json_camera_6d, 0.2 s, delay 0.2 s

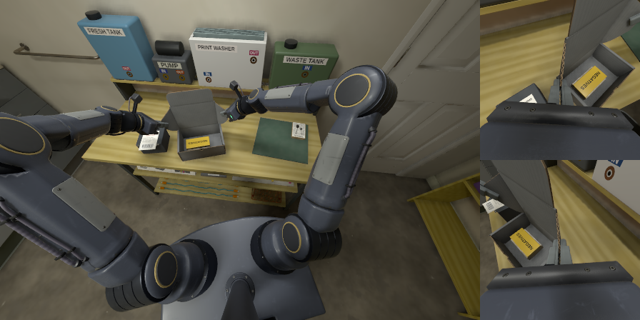R -74 -217 738, -65 -4 76, 53 -74 42, 2. L -336 -158 713, 37 -14 92, 84 48 -26, 2. Base. Camera 674, 0 -54 -84
{"right": {"position": [-0.074, -0.217, 0.738], "rotation": [-0.543, -0.674, -0.500, 0.528, -0.738, 0.421], "gripper": 0.002}, "left": {"position": [-0.336, -0.158, 0.713], "rotation": [0.408, -0.864, -0.296, 0.835, 0.484, -0.261], "gripper": 0.002}, "base": [0.000, 0.000, 0.000]}

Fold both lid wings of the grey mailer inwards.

{"right": {"position": [-0.083, -0.201, 0.733], "rotation": [-0.409, -0.784, -0.466, 0.757, -0.577, 0.306], "gripper": 0.000}, "left": {"position": [-0.319, -0.146, 0.711], "rotation": [0.211, -0.933, -0.291, 0.963, 0.249, -0.099], "gripper": 0.000}, "base": [0.000, 0.000, 0.000]}
